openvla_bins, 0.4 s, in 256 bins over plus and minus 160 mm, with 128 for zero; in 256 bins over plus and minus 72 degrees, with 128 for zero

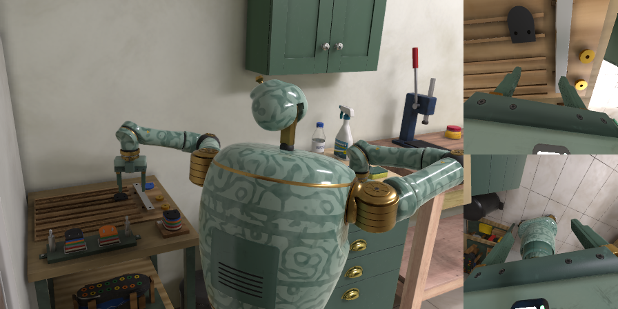R 413 195 1382, -2 94 33, 87 18 -46, 110. L -370 125 1502, -3 95 32, 99 -1 13, 72. Base. Camera 1564, 2 -94 -33

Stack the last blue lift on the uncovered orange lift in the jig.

128 128 128 128 128 128 255 134 117 188 126 184 147 171 128 128 128
